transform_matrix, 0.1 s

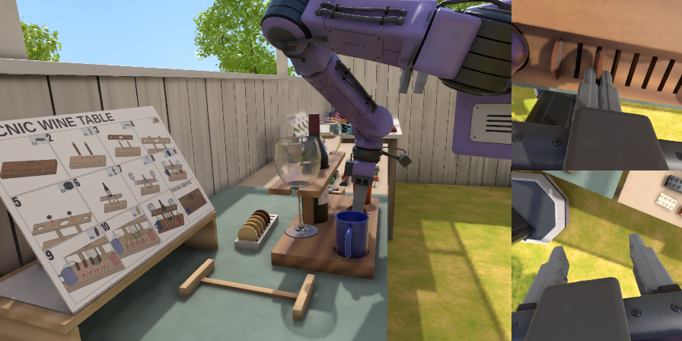R 430 -297 1125, 10 18 -98, 87 -50 -1, 70. L 354 102 851, 11 6 -99, 48 -88 0, 5. Base. Camera -104 809 1153, 75 -62 -24, -64 -76 -5
right matrix: 0.491 0.866 0.099 0.430 0.846 -0.501 0.185 -0.297 0.210 -0.007 -0.978 1.125; gripper: 0.070
left matrix: 0.870 0.481 0.111 0.354 0.478 -0.877 0.058 0.102 0.125 0.003 -0.992 0.851; gripper: 0.005
base: 0.000 0.000 0.000

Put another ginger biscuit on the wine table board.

left matrix: 0.870 0.481 0.111 0.354 0.478 -0.877 0.058 0.102 0.125 0.002 -0.992 0.849; gripper: 0.006
